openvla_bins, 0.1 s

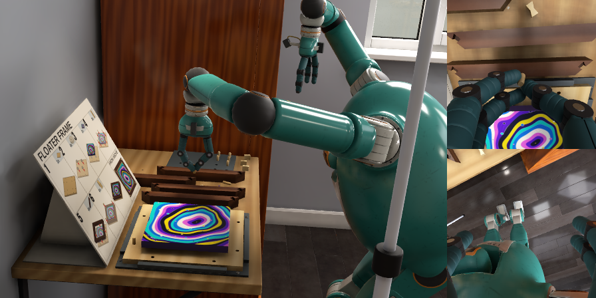R 252 -203 1799, -5 93 37, 40 -31 86, 113, tips 0 -65 145, 12 64 147, -12 65 146. L -80 44 1575, -6 93 37, 99 10 -10, 0, tips 0 8 145, 12 -8 147, -12 -2 145. Base. Camera 736, 5 -93 -36

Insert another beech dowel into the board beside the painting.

128 128 128 128 128 128 227 128 128 128 128 128 128 128 128 128 123 135 109 129 123 125 0 128 128 128 128 128 128 128 128 128 128 128 128
